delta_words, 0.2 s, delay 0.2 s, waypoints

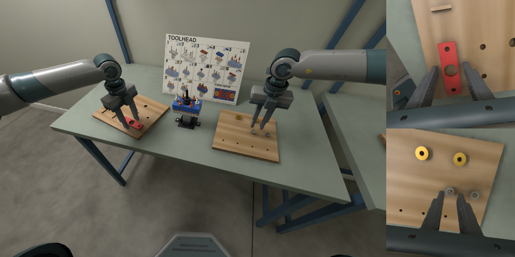R 266 476 431, 0 100 0, 96 0 -26, 26. L -280 512 482, 0 100 0, 49 0 87, 52. Base. Head 2 49. Camera 1400, 0 76 65, 100 0 0

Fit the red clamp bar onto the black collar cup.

R right 0 tipaway 0 L right 0 tipaway 0 close 30 B500500500
